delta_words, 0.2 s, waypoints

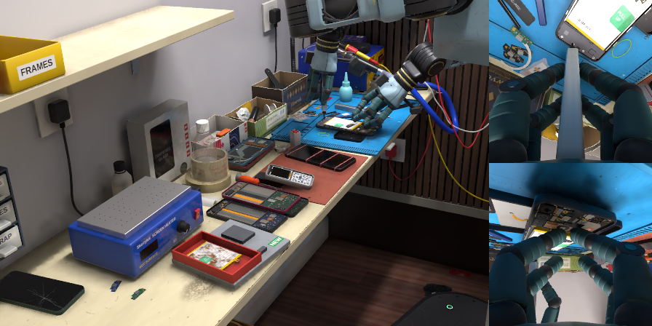R 273 604 1542, -71 70 6, -7 1 -100, 3, tips 17 -12 129, 19 7 127, -19 17 131, -19 -16 131. L 162 564 1617, -20 98 2, 3 3 -100, 7, tips 19 13 131, 19 -10 131, -19 -3 129, -19 7 131. Base. Camera 645, -2 42 91, 100 5 0

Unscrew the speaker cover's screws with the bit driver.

R down 8 away 1 tipaway 0 open 15t501494502i500509504m500500500r500501500 L right 1 down 5 near 9 ccw 27 close 7t499484493i499524487m500518489r500478488 B500500500
